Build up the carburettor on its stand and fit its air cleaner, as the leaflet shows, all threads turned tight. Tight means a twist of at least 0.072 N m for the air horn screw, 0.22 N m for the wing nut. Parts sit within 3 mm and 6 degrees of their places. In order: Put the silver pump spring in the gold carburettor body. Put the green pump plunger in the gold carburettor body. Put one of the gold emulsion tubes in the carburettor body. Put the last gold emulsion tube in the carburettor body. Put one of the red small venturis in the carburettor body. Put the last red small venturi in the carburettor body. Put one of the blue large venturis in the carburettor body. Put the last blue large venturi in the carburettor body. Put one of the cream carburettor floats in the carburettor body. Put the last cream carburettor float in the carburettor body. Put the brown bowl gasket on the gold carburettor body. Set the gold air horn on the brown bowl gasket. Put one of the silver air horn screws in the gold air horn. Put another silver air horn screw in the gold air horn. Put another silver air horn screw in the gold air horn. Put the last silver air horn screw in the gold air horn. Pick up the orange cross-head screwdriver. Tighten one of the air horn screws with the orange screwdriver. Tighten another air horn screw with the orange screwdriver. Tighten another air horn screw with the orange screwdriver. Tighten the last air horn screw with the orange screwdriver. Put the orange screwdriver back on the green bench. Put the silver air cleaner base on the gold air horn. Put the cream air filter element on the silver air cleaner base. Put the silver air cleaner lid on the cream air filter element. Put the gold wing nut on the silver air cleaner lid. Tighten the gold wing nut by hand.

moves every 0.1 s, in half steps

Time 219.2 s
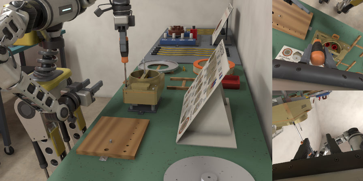C521 R457593524548484586413501549048e399544446 L485566532501600500517500598031e488496602

L502504501499618502500
L502504501500618503500
L500504500500618500500
L499504502500618500500e512522502
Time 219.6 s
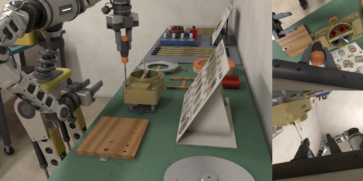C521 R457593524548484586413501549048e399544446 L485566532500600499587500549031e492503603

L500504503500618500500
L502504501502618501500
L502504501502618501500
L502504501502618501500
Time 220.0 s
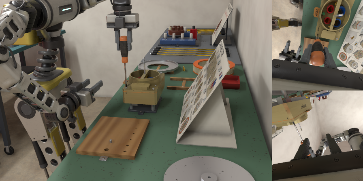C521 R457593524548484586413501549048e399544446 L485566532500600500593500463031e494507604

L502504501500618500500
L502504501500618500500
L502504501502618501500
L500506500503618500500e503516497
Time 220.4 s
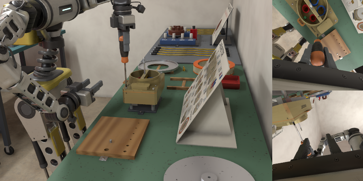C521 R457593524548484586413501549048e399544446 L485566532499600500530500405031e495512603

L500506500501618498500
L502506501500618500500
L502506501502620501500
L502506501500618500500
